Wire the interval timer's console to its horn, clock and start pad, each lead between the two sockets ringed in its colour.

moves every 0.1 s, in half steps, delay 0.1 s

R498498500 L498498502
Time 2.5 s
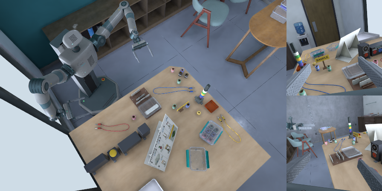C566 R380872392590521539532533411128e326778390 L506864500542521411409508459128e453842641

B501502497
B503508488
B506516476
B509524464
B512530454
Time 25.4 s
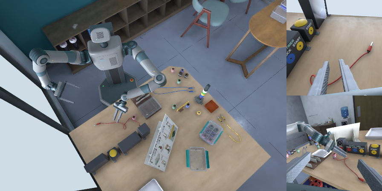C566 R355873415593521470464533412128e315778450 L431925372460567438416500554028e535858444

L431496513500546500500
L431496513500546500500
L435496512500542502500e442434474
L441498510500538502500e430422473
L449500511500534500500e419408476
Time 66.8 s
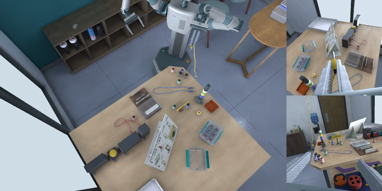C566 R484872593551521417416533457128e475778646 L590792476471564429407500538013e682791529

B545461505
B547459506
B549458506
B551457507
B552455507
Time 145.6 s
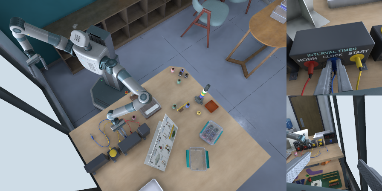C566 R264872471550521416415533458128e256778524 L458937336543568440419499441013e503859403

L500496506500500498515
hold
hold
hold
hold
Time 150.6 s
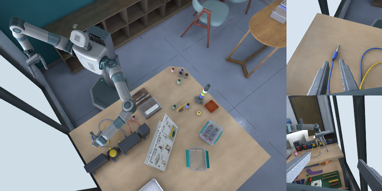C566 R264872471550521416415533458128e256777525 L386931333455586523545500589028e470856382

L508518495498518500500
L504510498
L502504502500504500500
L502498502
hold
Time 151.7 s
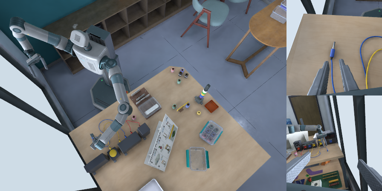C566 R264872472550521416415533458128e256778525 L385936333461586532564500577028e461860378

L475508514500530500500
L479508515498526500500
L481512515498522500500e455504489
L485518513500516500500
L487522511
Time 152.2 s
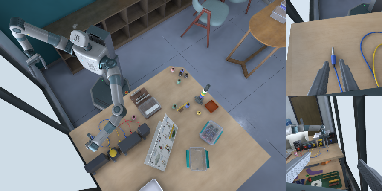C566 R264872472550521416415533458128e256777525 L379939336471587540581500558028e448862375

L493528512500504500500
L493528512
L495526510
L495522510
L498514506
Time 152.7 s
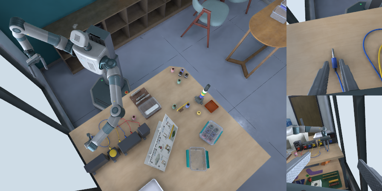C566 R264872472550521416415533458128e256777525 L377945338472587541583500556028e447865375

hold
hold
L502498502
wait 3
L502498502500500500472
hold
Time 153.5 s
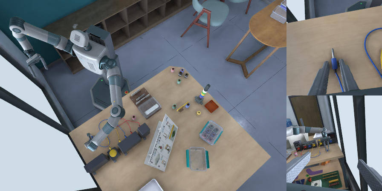C566 R264872472550521416415533458128e256777525 L377947338472587541583500556028e447866375

hold
L500498502
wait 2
L502484500500496500500
L502458496500488500500
L503444492500476500500
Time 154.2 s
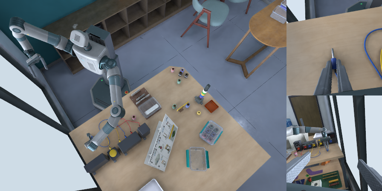C566 R264872471550521416415533458128e256777525 L377946338472587541582500557013e447865375

L501450492500466500500
L501466492500460500500
L497482490500458502500
Re500502496 L497490490500458502500e537486511
L495492490500456500500
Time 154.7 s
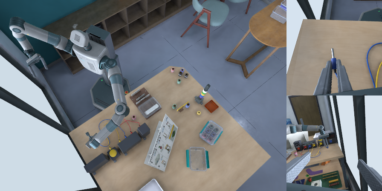C566 R264872472550521416415533458128e256777525 L376938335460587530560500580013e458860377

L495492490500456500500
L495492490500456500500
L497492492500458502500
L497492490498458500500
L497492490498458500500
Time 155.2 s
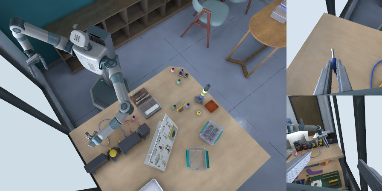C566 R264872472550521416415533458128e256777525 L375937333453587516532500595013e465857380

L495492490500456500500
L495492492500456502500
L497492492500456502500
L497492490500456500500e510474507
L497492490500458500500e502468504
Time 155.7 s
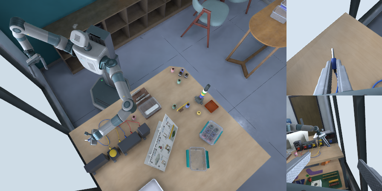C566 R264872472550521416415533458128e256777525 L374935330450587499497500600013e471853382

L497492490500458500500e496466502
L497492490500456500500e492472499
L499492490500456500500e494482500
L501494488500456500500e498494500
L501494486498456500500e494498498
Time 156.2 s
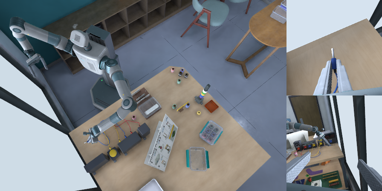C566 R264872472550521416415533458128e256778525 L373934327454587482463500593013e472847383

L503496484500456500500e490502495
L503498484500456500500e486506493
L505498480500456500500e484502493
L505498480498456500500e477498490
L507498480498456500500
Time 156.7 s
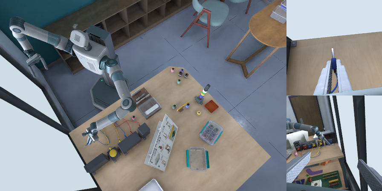C566 R264872472550521416415533458128e256777525 L374934323463587467434500575013e471847383

L509498481500456500500
L509498481500456500500
L509498479500456500500
L509500479498456500500
L507500480498456500500
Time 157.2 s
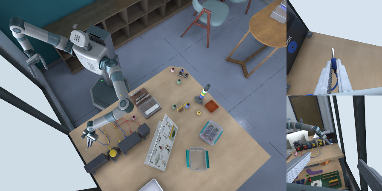C566 R264872472550521416415533458128e256778525 L376934318476587456412500548013e466846381

L507500480500456500500e457494487
L509498481500456500500
L509498481500456500500
L509498483498460500500
L507498482498462500500
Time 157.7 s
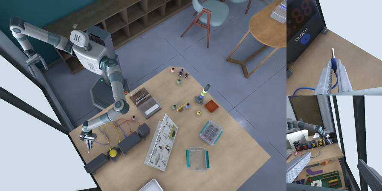C566 R264872472550521416415533458128e256778525 L378934313493587451401500514013e457845378

L507498484500468500500
L507498488500472498500
L507498490500476500500
L504498494500480500500
L504498496500486500500
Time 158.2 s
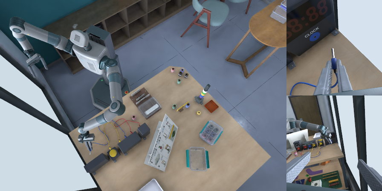C566 R264872472550521416415533458128e256777525 L379934310505587450400500491013e449846376

hold
L502498500
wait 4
L502498500
hold
hold
hold
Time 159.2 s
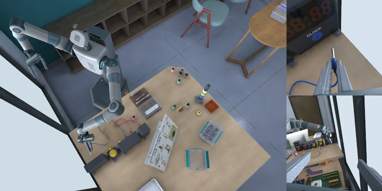C566 R264872472550521416415533458128e256777525 L379935309507587450401501486013e447846376

L504500496500492500500
L509500491500482500500
L511502483500474500500e464506494
L511504479498468500500e454506493
L514506477498464500500e450510493
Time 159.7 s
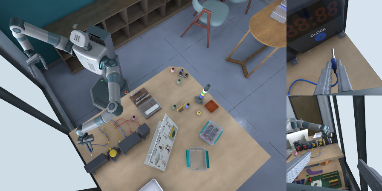C566 R264872472550521416415533458128e256777525 L381935306514587452404501472013e442847375

L514504477498464500500e450516493
L514504477500466500500e452514495
L511502481500470500500
L511502483500476500500
L509502487498480500500
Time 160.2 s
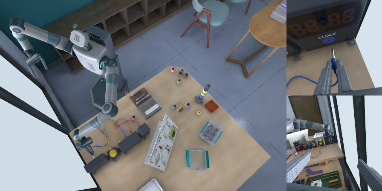C566 R264872472550521416415533458128e256777525 L383937301525587457413501450013e435849374

L507502490498484500500
L504500494500488500500
L504498496500492500500
hold
hold
